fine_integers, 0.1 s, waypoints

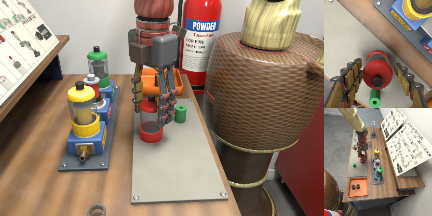R 467 216 939, 0 0 -100, 56 -83 0, 67. Camera 580 672 1242, -25 -81 -53, -96 27 3
46658,21556,93900,-30047,-9122,-79,6682

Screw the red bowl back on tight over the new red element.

46712,21602,93927,-30104,-8993,-77,4079
